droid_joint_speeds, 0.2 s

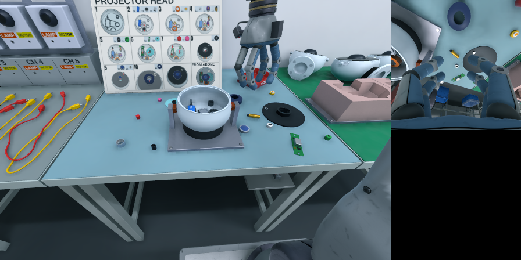R joints -1 8 99 -6 85 64, 723 -16 872, -21 -11 -97, 48 -88 -1, 46, tips 19 -31 147, 18 31 147, -18 31 147, -18 -31 147. Torso joints 95. Base. Head -4 43. Camera 317 184 1071, 73 -5 -68, -7 -100 0

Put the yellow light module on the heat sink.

[0.41, 0.19, -0.06, 0.00, -0.42, -0.80, 0.64, 0.000, 0.000, 0.000, 0.000, 0.000, 0.000, 0.000, 0.000, 0.000, 0.000, 0.000, 0.000, 0.000, 0.000, 0.000, 0.00, 0.00, 0.00]
